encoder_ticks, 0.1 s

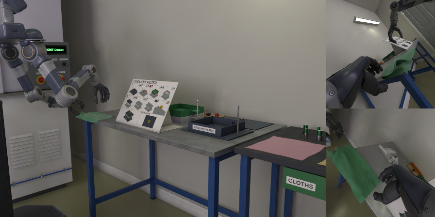R joints 57 40 -75 105 36 -75 9, 495 -168 985, -1 0 -100, 92 38 0, 40, tips 15 19 124, 21 74 125, 4 74 125, -12 74 122, -28 76 109. L joints -7 26 59 51 58 -99 -114, 512 154 881, 36 -67 -65, -30 57 -76, 40, tips 15 -19 124, 21 -74 125, 4 -74 125, -13 -75 122, -28 -77 109. Torso joints 683. Base. Camera -542 -1869 1270, 68 72 -17, 72 -69 -1
2696,2503,1200,3243,2463,1197,2145,40,15,19,124,21,74,125,4,74,125,-12,74,122,-28,76,109,1974,2347,2716,2625,2712,920,751,40,15,-19,124,21,-74,125,4,-74,125,-13,-75,122,-28,-77,109,683,0,0,2048

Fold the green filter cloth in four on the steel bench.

2611,2493,1184,3245,2379,1195,2258,40,15,19,124,21,74,125,4,74,125,-13,75,122,-28,77,109,1971,2346,2717,2629,2713,919,753,40,15,-18,124,21,-74,125,4,-75,125,-13,-75,121,-28,-77,109,682,0,0,2048
